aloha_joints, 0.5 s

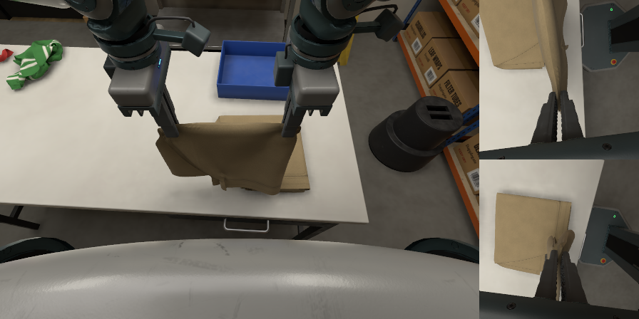R joints 103 29 -86 139 -75 89 19, 371 -96 1095, 0 0 -100, -100 -1 0, 7. L joints 99 36 -81 141 105 -93 17, 371 129 1096, 0 0 -100, -100 0 0, 7. Torso joints 753. Base. Head 0 63. Camera 119 -3 1457, 45 0 -89, 0 -100 0
[1.721, 0.620, -1.410, 2.467, 1.837, -1.628, 0.296, 0.05, 1.793, 0.515, -1.498, 2.421, -1.307, 1.546, 0.333, 0.05, 0.753, 0.000, 0.000, 0.000, 0.001, 1.097]

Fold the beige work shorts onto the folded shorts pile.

[1.720, 0.625, -1.409, 2.468, 1.837, -1.628, 0.293, 0.05, 1.795, 0.510, -1.498, 2.418, -1.305, 1.547, 0.336, 0.04, 0.753, -0.009, -0.063, 0.004, 0.001, 1.096]
